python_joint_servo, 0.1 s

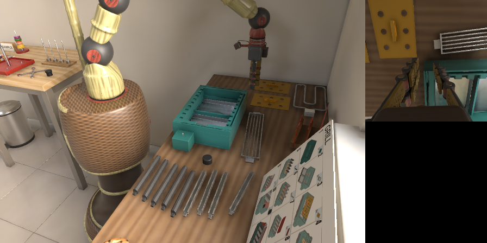R joints 20 29 21 79 0 51 23, 653 -220 916, 0 0 -100, -68 -74 0, 30. Torso joints 178. Base. Camera -4 -1144 1458, 27 79 -55, 93 -36 -6
arm.servo_j([0.343, 0.499, 0.361, 1.377, 0.003, 0.898, 0.398])
arm.gripper.move(0.030)
torso.move(0.178)
base.move(0.000, 0.000, 0.000)

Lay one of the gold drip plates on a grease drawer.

base.move(0.033, 0.006, 0.000)
